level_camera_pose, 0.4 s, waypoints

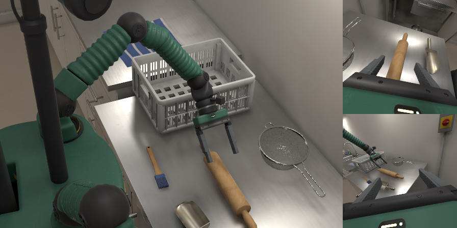R 125 1111 737, 46 24 86, 89 -5 -46, 110. L 190 1270 1266, 32 69 -66, -90 -1 -44, 88. Camera 1400, 1 65 76, 100 -2 0
R531778434546524586589495454110 L548818566532569434410499456088

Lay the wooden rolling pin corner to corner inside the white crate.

R531778434545523586589495454110 L551824563524573436407500464088
